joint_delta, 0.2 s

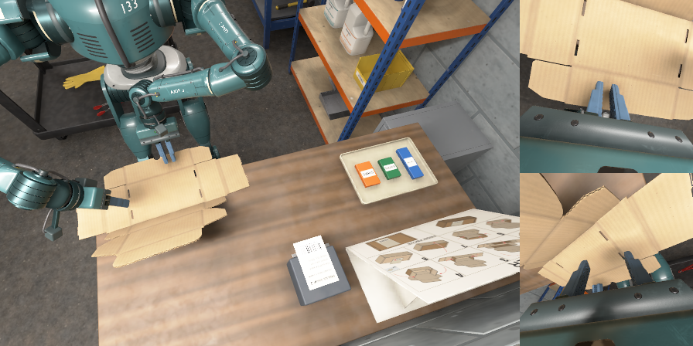R joints 94 35 -101 83 -66 74 -114, 499 -116 934, -15 32 -94, -40 -89 -24, 59. L joints 91 18 -111 127 53 -84 117, 367 34 879, 46 1 -89, 3 -100 1, 13. Torso joints 382. Base. Camera 849 170 1623, -43 15 -89, 28 96 2

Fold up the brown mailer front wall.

R516431478515433507488514 L493523505546521483521495 B500500500
